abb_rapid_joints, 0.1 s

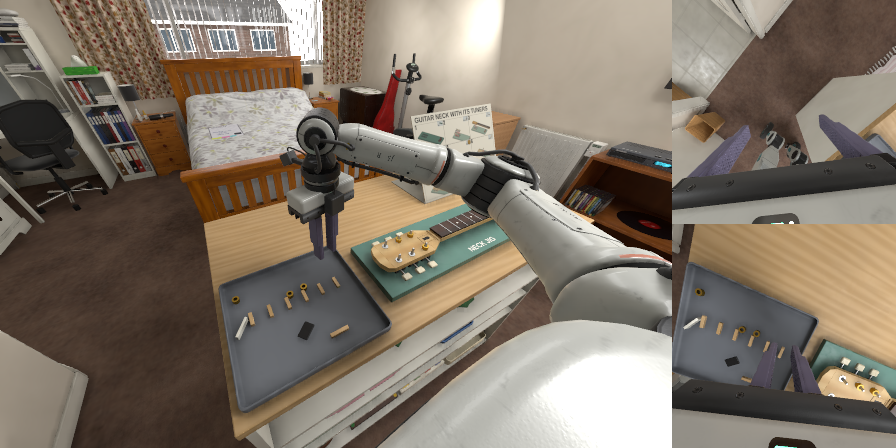R joints 81 45 -70 98 -95 105 41, 477 -232 93, -1 -1 -100, 18 -98 1, 26. L joints 121 59 -103 99 -72 101 -92, 439 322 202, 0 0 -100, 74 -68 0, 128. Torso joints 367. Base. Camera 142 -47 468, 66 -42 -62, -54 -84 0
T_ROB_R: MoveAbsJ [80.8,44.6,-70.1,97.9,-94.8,104.8,41.4], vmax, fine, tool0;
T_ROB_R: g_MoveTo 25.9;
T_ROB_L: MoveAbsJ [121.1,58.9,-103.4,99.2,-72.0,101.0,-92.3], vmax, fine, tool0;
T_ROB_L: g_MoveTo 128.0;
Set_torso [366.6];
Set_base [0.0,0.0,0.0];

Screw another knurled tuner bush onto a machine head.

T_ROB_R: MoveAbsJ [83.5,36.7,-74.6,94.3,-94.6,102.0,28.3], vmax, fine, tool0;
T_ROB_L: MoveAbsJ [120.6,59.2,-103.6,99.7,-72.4,100.3,-92.3], vmax, fine, tool0;
Set_torso [372.1];
